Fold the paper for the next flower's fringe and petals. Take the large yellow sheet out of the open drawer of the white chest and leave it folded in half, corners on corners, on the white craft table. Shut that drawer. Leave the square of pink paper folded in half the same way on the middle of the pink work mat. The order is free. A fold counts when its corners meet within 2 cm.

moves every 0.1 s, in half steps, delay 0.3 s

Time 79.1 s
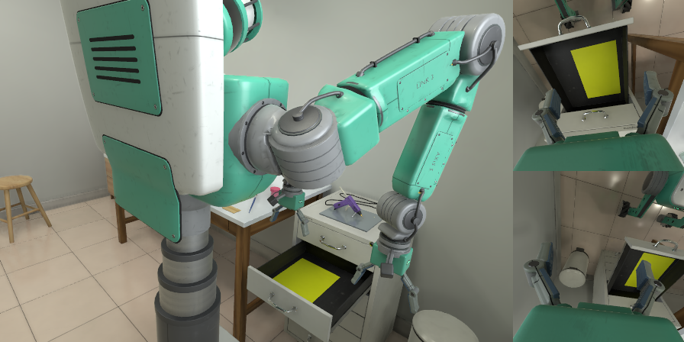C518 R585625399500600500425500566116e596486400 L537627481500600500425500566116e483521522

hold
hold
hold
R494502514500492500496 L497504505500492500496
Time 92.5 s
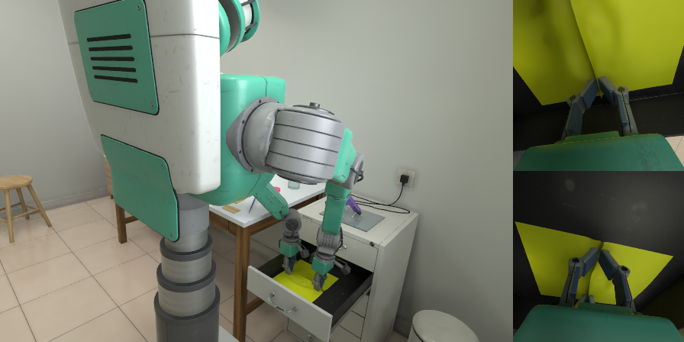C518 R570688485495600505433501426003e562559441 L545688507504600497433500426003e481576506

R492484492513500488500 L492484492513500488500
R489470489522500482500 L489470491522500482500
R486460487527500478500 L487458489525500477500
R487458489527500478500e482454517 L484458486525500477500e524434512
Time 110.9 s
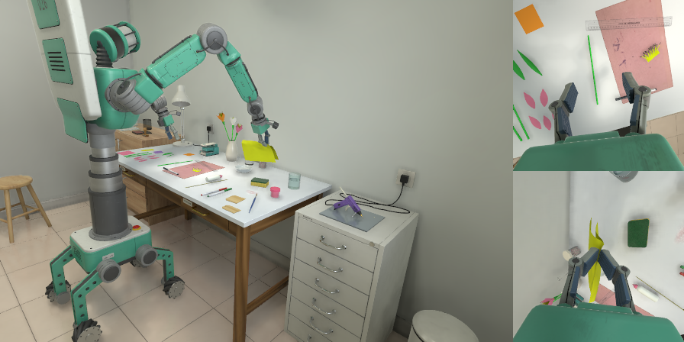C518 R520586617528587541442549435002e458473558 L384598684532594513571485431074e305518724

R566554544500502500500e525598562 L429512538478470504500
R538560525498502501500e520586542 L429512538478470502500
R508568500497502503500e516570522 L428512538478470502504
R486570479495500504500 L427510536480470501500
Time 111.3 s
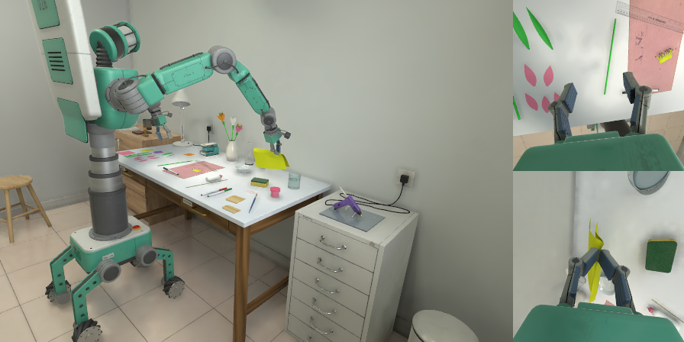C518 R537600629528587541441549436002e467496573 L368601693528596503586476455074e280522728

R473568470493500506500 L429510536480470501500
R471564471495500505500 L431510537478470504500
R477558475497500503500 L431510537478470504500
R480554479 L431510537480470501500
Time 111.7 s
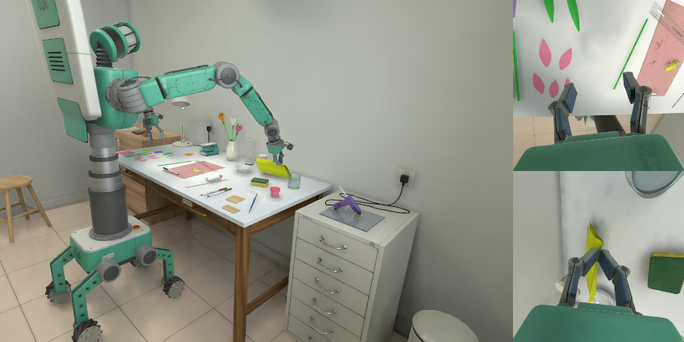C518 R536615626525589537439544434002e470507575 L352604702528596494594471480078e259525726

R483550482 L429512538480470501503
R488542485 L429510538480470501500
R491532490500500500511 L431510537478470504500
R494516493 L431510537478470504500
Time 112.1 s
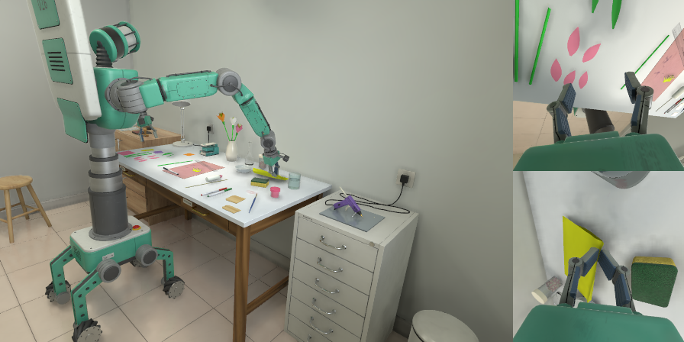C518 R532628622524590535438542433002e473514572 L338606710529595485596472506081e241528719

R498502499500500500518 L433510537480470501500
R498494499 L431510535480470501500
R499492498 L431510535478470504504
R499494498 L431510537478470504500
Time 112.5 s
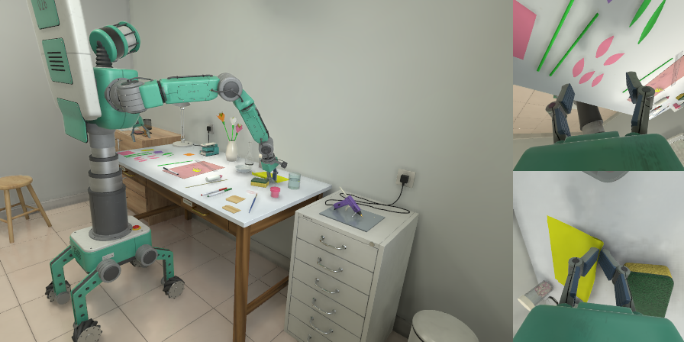C518 R531633621524590535438542433005e474517571 L325609717531592478593475529081e231530713

L433510537480470501505
L431510535480470501500
L431510537480470503503
L433510537478470504500
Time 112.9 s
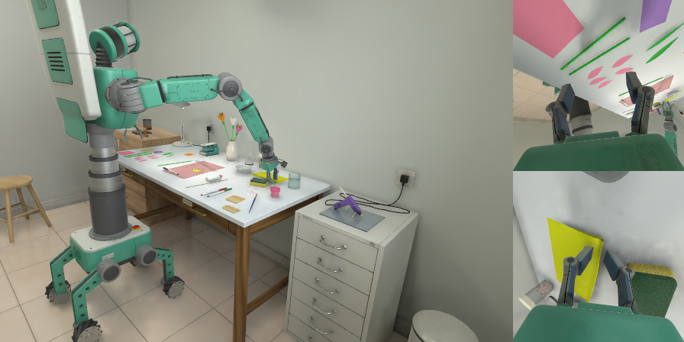C518 R531632621524591535438542433021e473517571 L310611725536589471584483552081e221532706

L437508534480472501500
L447506527484476502500
L462504519488484503500
L482500509494492502500
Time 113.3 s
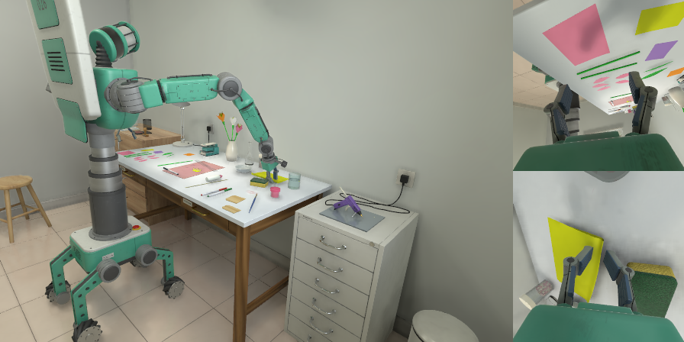C518 R531632621524591535438542433021e473516572 L295614734542584466570494571087e215534700

hold
hold
hold
hold
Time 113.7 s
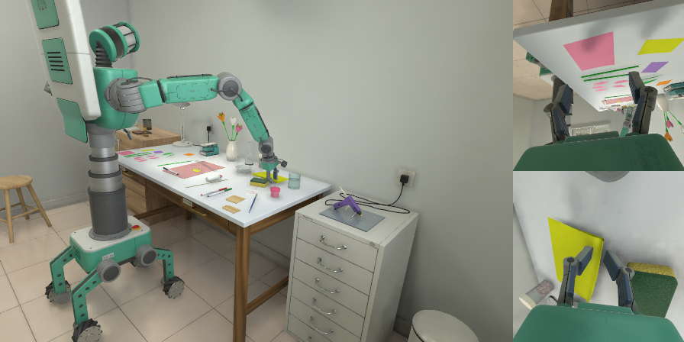C518 R531632621524591535438542433021e473516572 L288616737545582464562500579087e214534699

hold
R503500497 L501494498
hold
L501496498
hold
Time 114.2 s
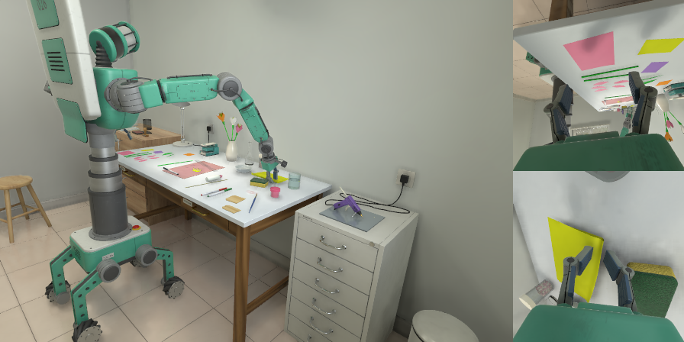C518 R531632621524591535438542433021e473517572 L289615737545582464562500578087e214534699

hold
R496486493500500500504 L504506493
R493472489500500500513 L506520486
R488452487 L513540478500498500500
R483442482500500500516 L517556472500496500500
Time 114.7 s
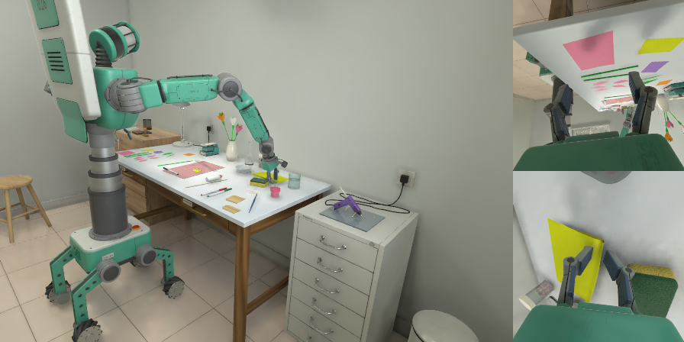C518 R531632621524591535438542433021e474517572 L289616737545582464562500578087e214534699

R482436478493500506500e477436515 L516554475
R479434475485500514500e465438541 L511544480502498499500
R477432475481500520500e457444555 L506534490
R476436473477500521500 L503526495
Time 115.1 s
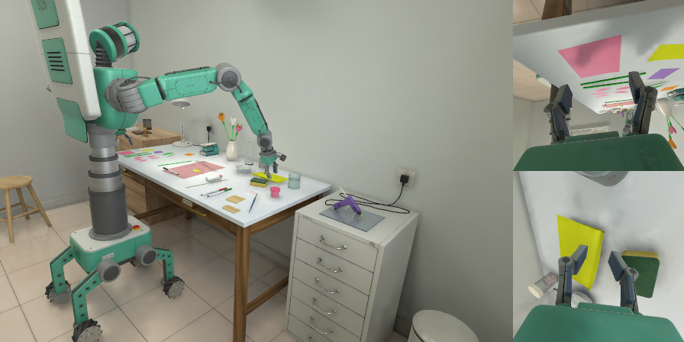C518 R528622617524591535438542433037e473508569 L292626733545582465561501579087e216534702

R482448478480500518500 L501520498
R488464485487500512500 L499516498
R493482489494500508500 L499508498
hold
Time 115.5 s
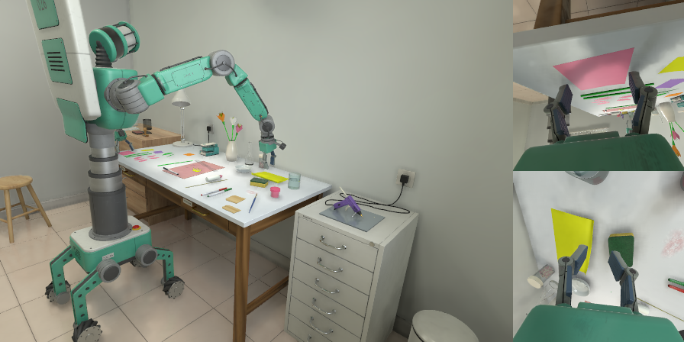C518 R523609613511597522434524429037e465495577 L293633731546582465561500580087e220535705

R500498500
hold
L499508496
hold
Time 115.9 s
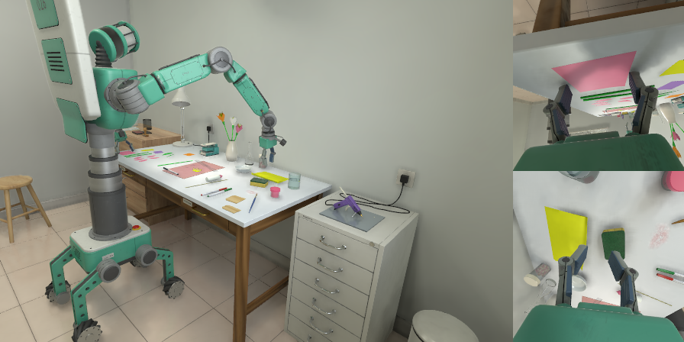C518 R522605611507598518433518428037e462492580 L293634731546582465561500580088e221535706

R498498501
R499498502
hold
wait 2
L499504496500500500490
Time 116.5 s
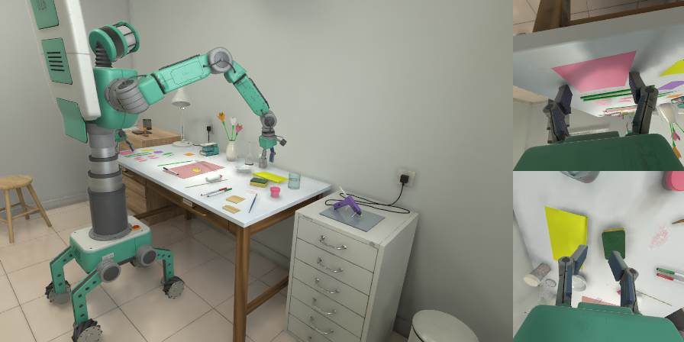C518 R522606611507598518433517428037e462492580 L293634731546582465561500580088e221535706

L499502498500500500490
L499500498500500500490
L498500499500500500465
L498500499
L498500499500498500490
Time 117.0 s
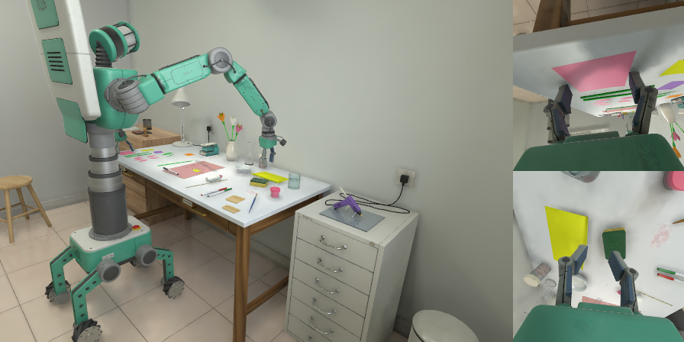C518 R522606611507598517433517428037e462492580 L293634731546582465561500580085e221535706

L499502498500500500490
L499502498500500500490
L499500498500500500490
L499500498500500500490
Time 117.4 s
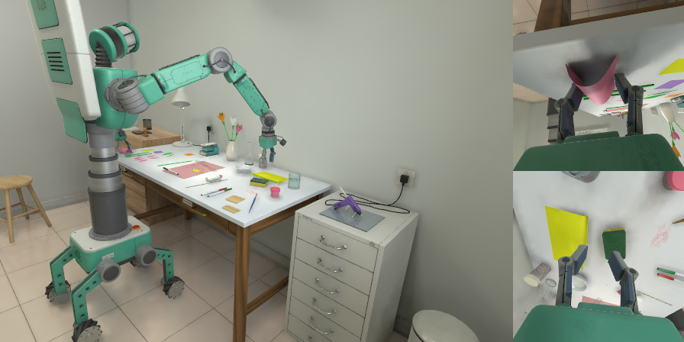C518 R522605611507598518433517428037e462492580 L293633731546582465560500580051e220535705

L497502497501500502490
hold
L499502496500500500500
L499502496500500500490
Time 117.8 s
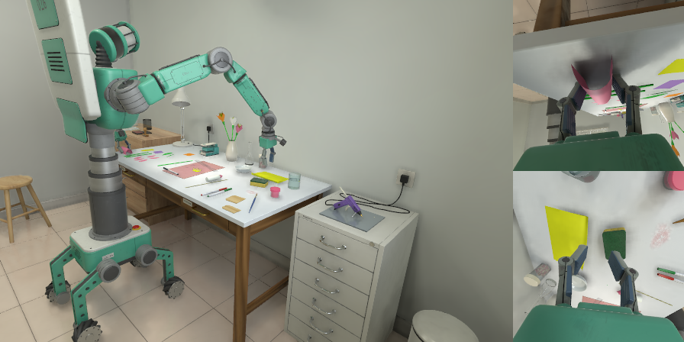C518 R522605611507598517433517428037e462492580 L293633732546582465560500580042e220535705

hold
hold
hold
L499500498500500500490
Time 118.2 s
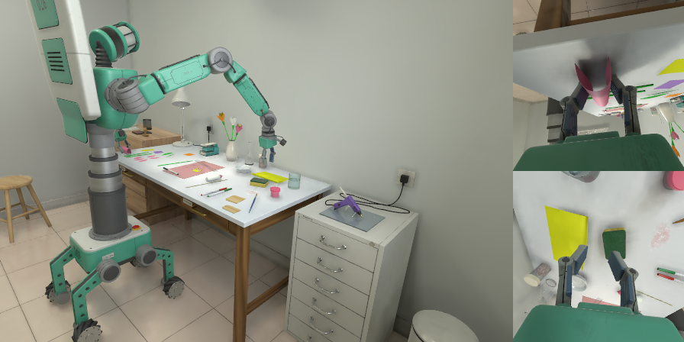C518 R522605611507598517433517428037e462492580 L293633731546582465560500580026e220535705

L499500498500500500490
L499500496500500500493
hold
L499500496
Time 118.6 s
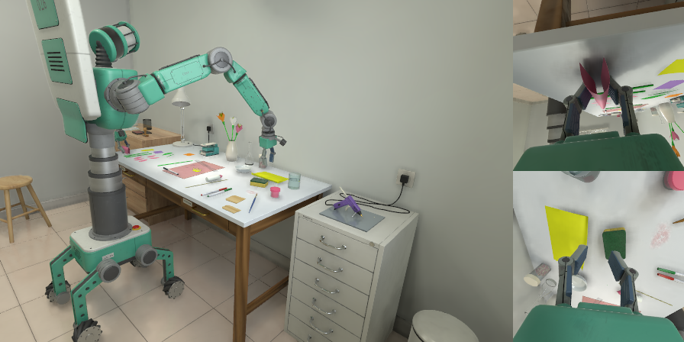C518 R522605611507598517433517428037e462492580 L293633732546582465560500580017e220535705

L499500496500500500494
L499500496500500500494
L501500498
hold
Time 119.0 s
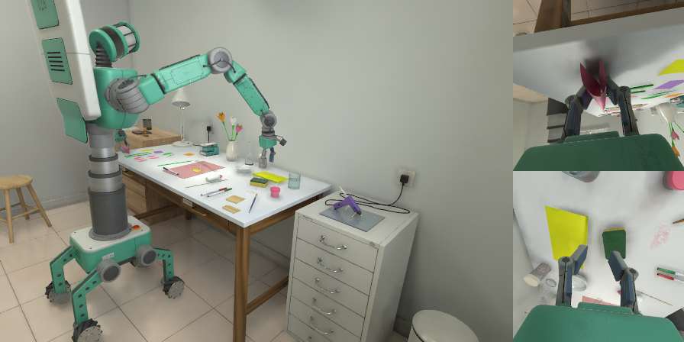C518 R522605611507598517433517428037e462492580 L293633731546582465560500580007e220535705

R499498498
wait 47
L501502498
hold
hold
hold
Re505502495
R499498498e513502478
Re519502462
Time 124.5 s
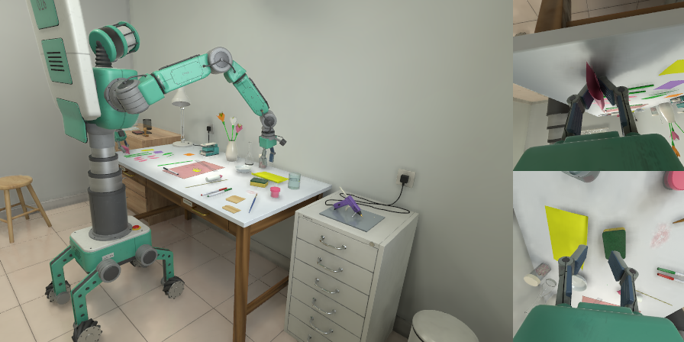C518 R522605611507598517433517428037e462492580 L293633731546582465560500580003e220535705

Re521506457
Re521506457
Re520510459
Re520512459
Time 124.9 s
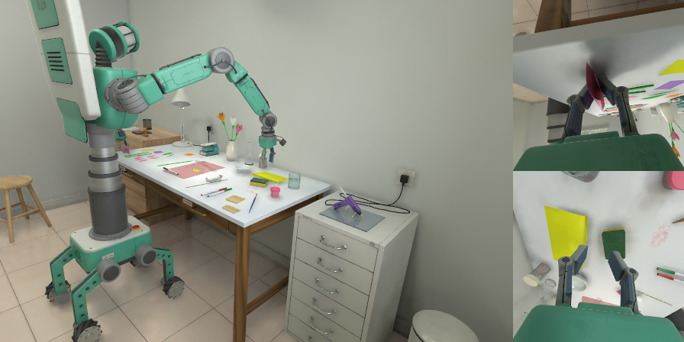C518 R522606611507598517433517428037e465492573 L293633731546582465560500580003e220535705

Re520516459
Re519518457
Re519522457
Re518522458
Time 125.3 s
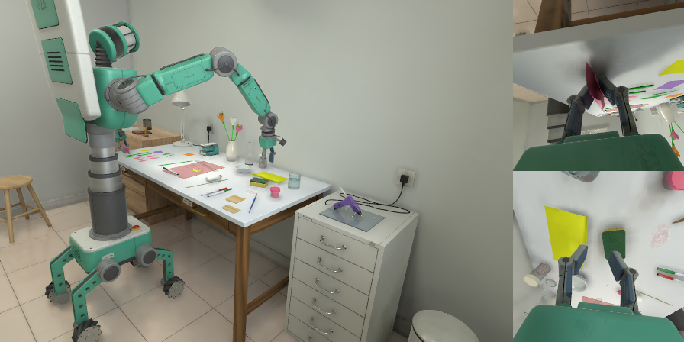C518 R522605611507598517433517428037e468493566 L293633731546582465560500580003e220535705

R498498499e518526460 L501500498
R486498504e510514475 L505488495
R472496512501502502500e499498498 L511472489
R445492525501504504500 L521442480
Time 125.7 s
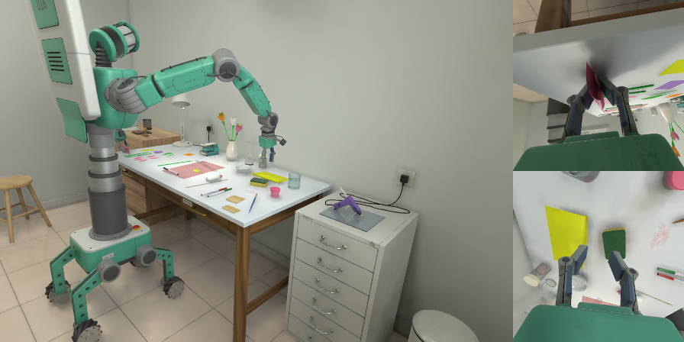C518 R522605611507598517433517428037e473498554 L293633731546582465560500580003e220535705

R416492533502504506500 L531418471
R401492539502506508500 L555422460500504500500
R398492542502506508500 L578444452500506500500
R398494544502506508500 L594468448500510500500
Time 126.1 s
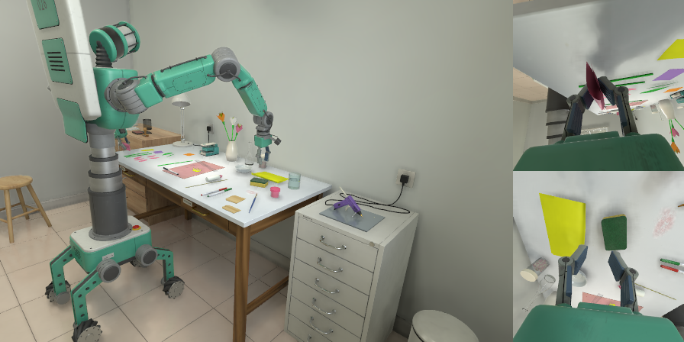C518 R513605615505598518431516429037e472496555 L296625729546582465560500580003e217534703

R398492544502506508500 L597484445500512500500e559494550
R398490544502506508500 L599494444500512500500e571498555
R398492542502506508500 L599498444499510498500e577502554
R396492543503506510500 L601496444499510498500e586496555
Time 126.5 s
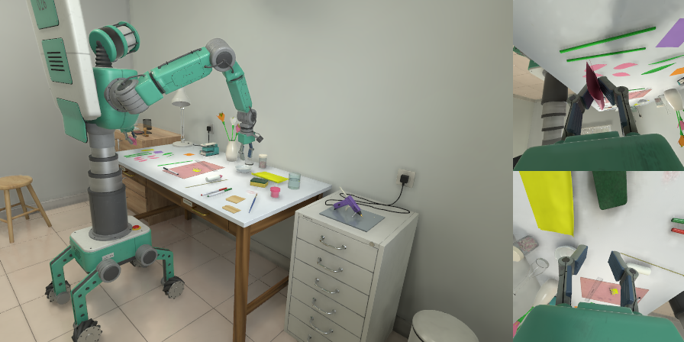C518 R489604626501598519427514433037e464485566 L316615717543582463565500576003e223533707

R398492542503504510500 L601496444500510500500e598496554
R398492542503504510500 L601496445500510500500
R398492542502506508500 L599498444499510498500
R398492542502506508500 L597498447499510498500
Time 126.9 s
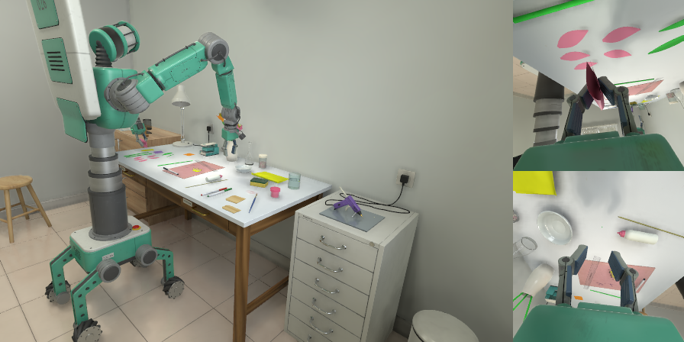C518 R469602635496598520424510436037e458481575 L335615707540582460571500571003e235533716

R398492544502506508500 L597498447502510499500
R398492544505506509500 L599498446502510499500
R398490542505506509500 L599496444500510500500e613512511
R398490542502506508500 L599496444500510500500e611516503
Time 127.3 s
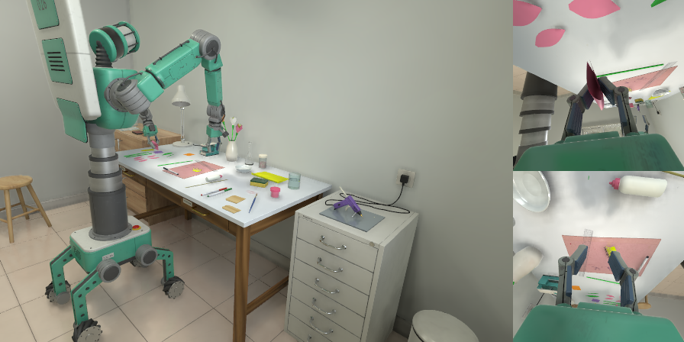C518 R447601644492597522421507440037e448477586 L356616696537582456576500565003e258532725

R398492542502506508500 L599496446499510498500e615510496
R399494542502504508500 L598498448501508498500e611510488
R403490541502504508500 L594496449502508499500
R424490533504504505500 L574496459500508500500
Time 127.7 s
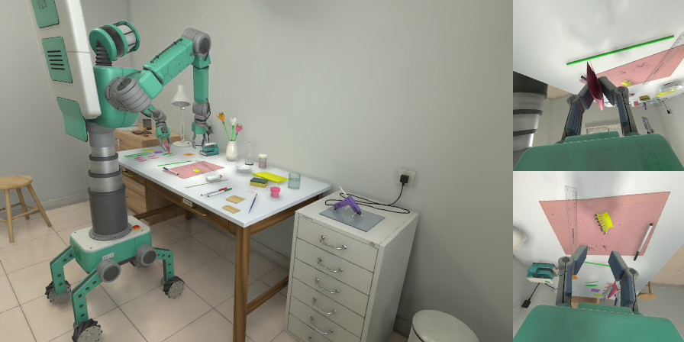C518 R425600654488596524417504444037e436474597 L377616684533582453581501559003e283533728

R448496521504504505500 L550498472
R474496509 L527496484501502498500
R492496500
hold
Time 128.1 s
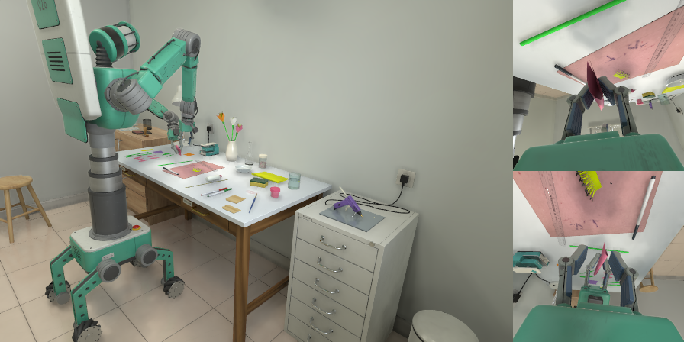C518 R406599663484595526415501447037e423474605 L396616675530582451585501553003e307535724

hold
hold
hold
L499498498
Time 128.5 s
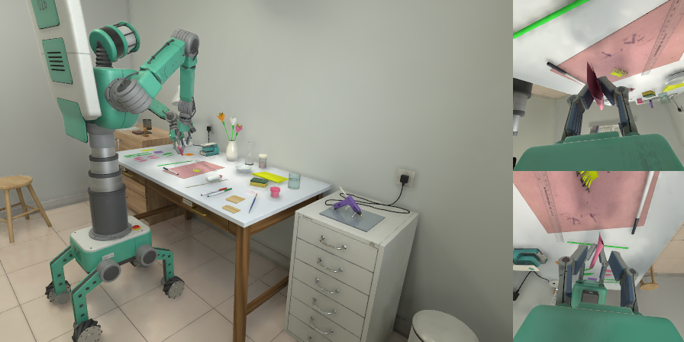C518 R405599663484595526415500447037e422475605 L398616674531582452585500553003e308535724

R503496495
hold
L499498498
hold
hold
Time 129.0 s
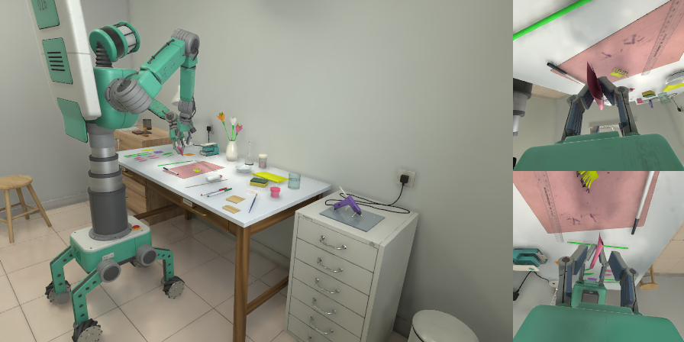C518 R405599663484595526415500447037e423475605 L398616674531582452585500553003e308535724

R495508505
R489518513
R485530521
R484534523
R485530521
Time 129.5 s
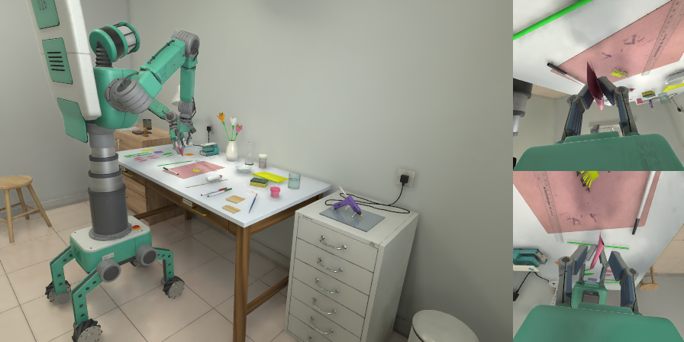C518 R404600664484595526415500447037e422475606 L397616674531582452585500553003e308535724

R488522516
R494510508
hold
hold
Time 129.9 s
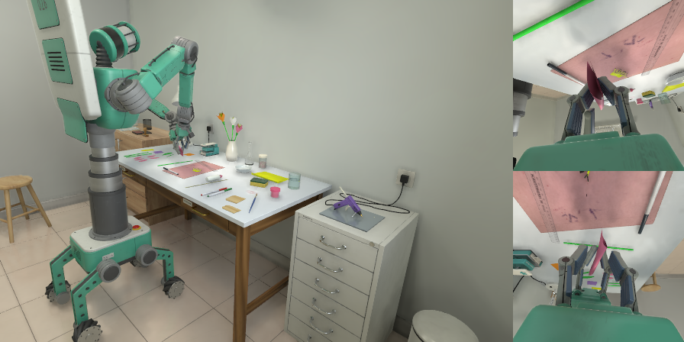C518 R401607669484595526415500447037e420482612 L397616674531582452585500553003e308535724

R499498498500500500475
R499498498
hold
hold
hold
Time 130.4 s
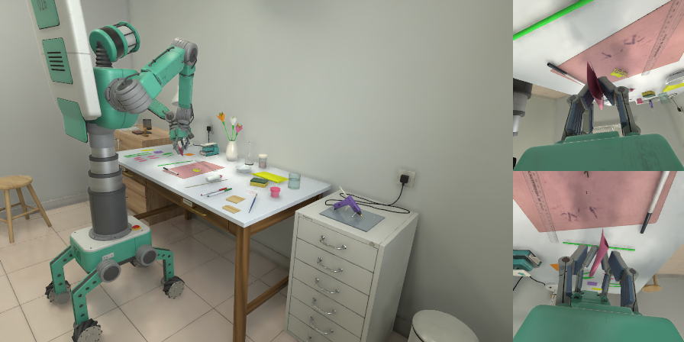C518 R401608670484595526415500447037e419483613 L397616674531582452585500553003e308535724

hold
R499496498500500500488
hold
hold
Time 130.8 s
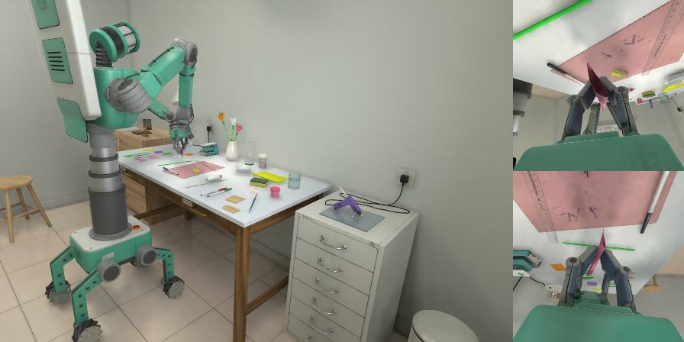C518 R401608670484595526415500447012e419483613 L397616674531582452585500553003e308535724

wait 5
L499498498500500500532
hold
hold
hold
hold
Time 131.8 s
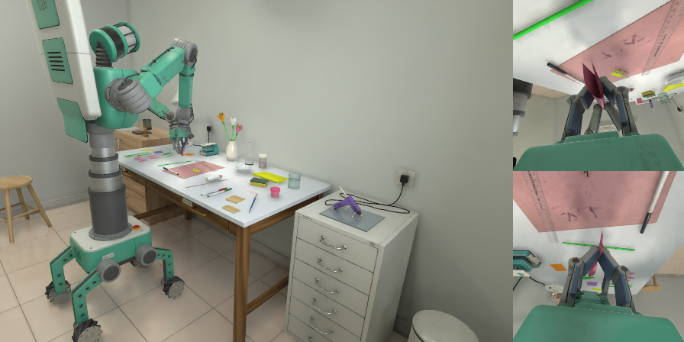C518 R400608670484595526415500447002e419483613 L397616674531582451585500553003e308535724

hold
L498490501
L494478508
L485460521
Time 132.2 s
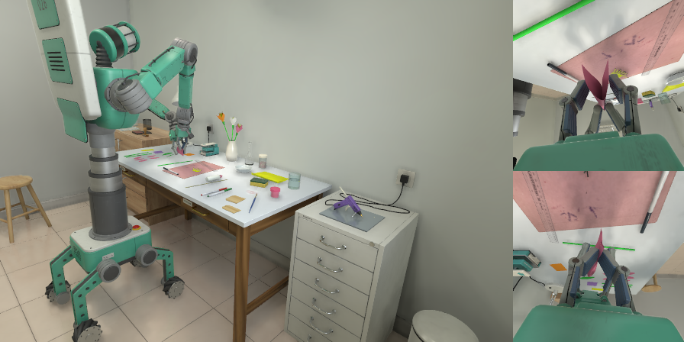C518 R400608670484595526415500447002e419483613 L397616674531582451585500553035e308535724

L476440534
R501500496501504502500 L464440543505498503522
R502502493500512508500 L451460547514494505500
R504506493500522515500 L438486548521490507540
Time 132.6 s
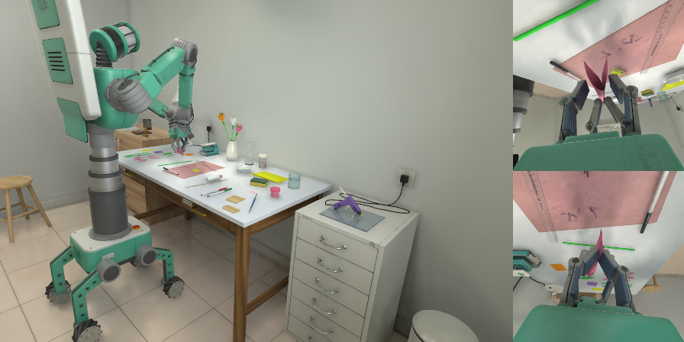C518 R401608670484595526415500447002e419483613 L396612677531582452585500553035e305533725

R506508490501528518500 L432506548525488510540e455464504
R505508488501532520500 L440514539524490510533
R503508489502532522500 L456510529519492507500
R504508491502532522500 L475504515512494505500
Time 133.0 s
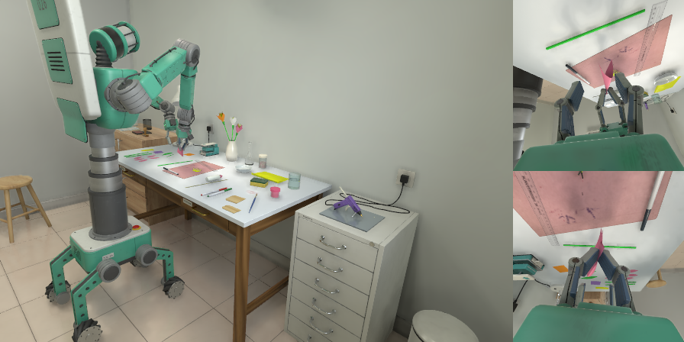C518 R401609669481594527411495454002e423485613 L386604687531586460582497557065e294523727

R506508490502532522500 L491500505
R505510488500532523500
R505510488499532521500
R506508490501532520500
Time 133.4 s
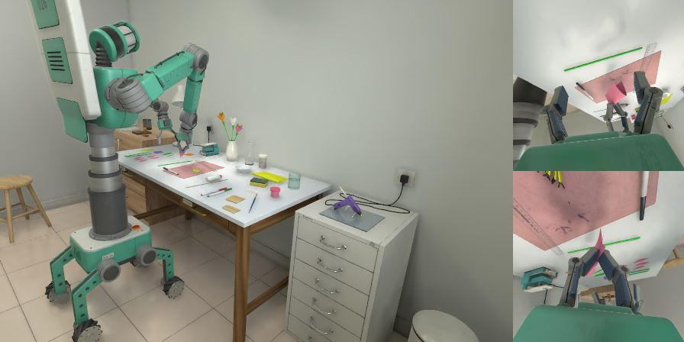C518 R402612668473590534405481476002e434489609 L376606694528592474579493561098e287518727

R506508490502532522500
R505508488500532523500
R505508488499532521500
R504508491501532520500
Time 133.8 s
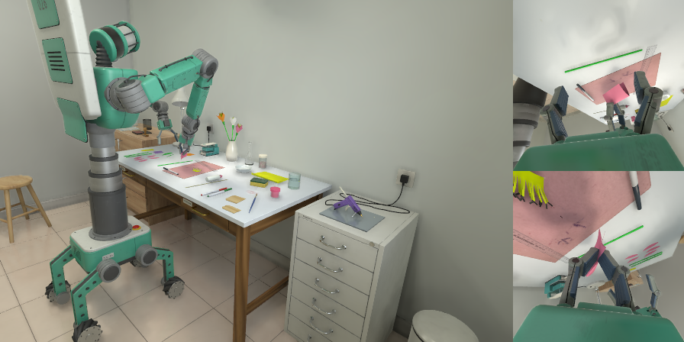C518 R403614666468585542407464502002e447498603 L376607694528593475579493562098e288518727

R504510491502532522500
R506510492502534522500
R506508492501532520500
R508512490501528518500
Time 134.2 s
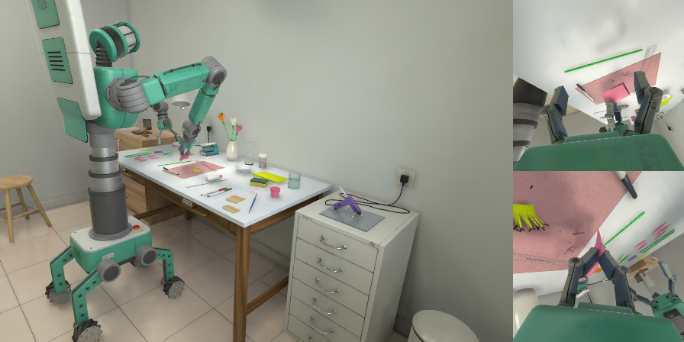C518 R404617664466580549415451521002e454504599 L376607694528593475579493562098e288518727

R509520487500524516500
R513528486501516512500 L499498498
R518538483
R519540485
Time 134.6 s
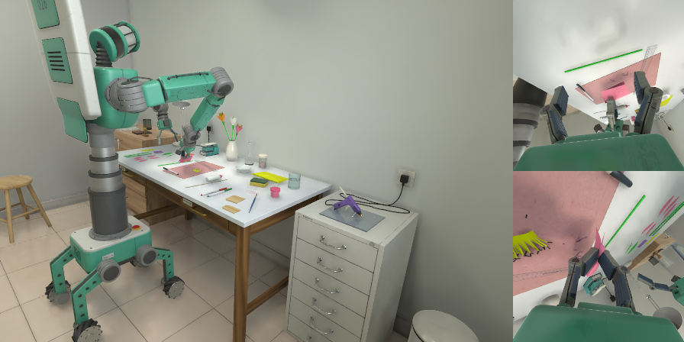C518 R405619662466575557431439539002e463515591 L376607694528593475579493562098e288518727

R515536486
R510524491500500500513
R505510495
hold
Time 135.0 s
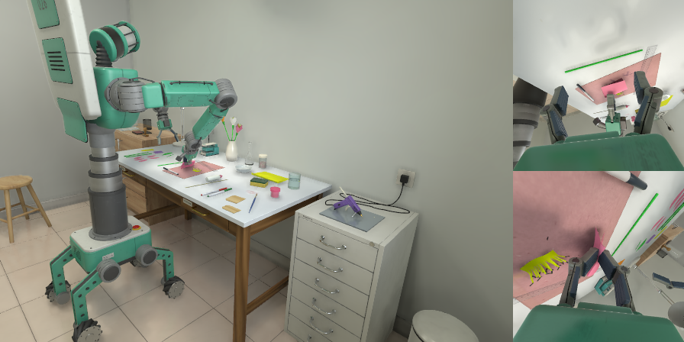C518 R409627660467573560437436543002e468526586 L376607694528593475579493562098e287518727

hold
hold
hold
hold
